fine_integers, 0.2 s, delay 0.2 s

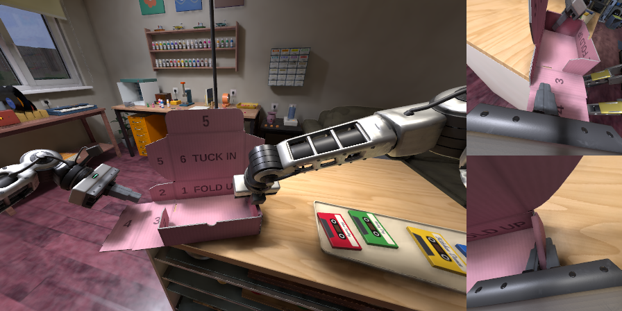R 481 -115 826, 49 0 -87, 0 -100 0, 9. L 499 214 854, -2 -82 -57, -100 2 0, 0. Base. Camera 130 -13 1168, 87 -13 -47, -15 -99 0
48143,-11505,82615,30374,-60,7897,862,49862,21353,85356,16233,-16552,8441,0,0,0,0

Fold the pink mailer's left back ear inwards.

48276,-11485,82441,30311,-100,8164,0,56128,22012,84819,15381,-16684,8464,20,0,1,1
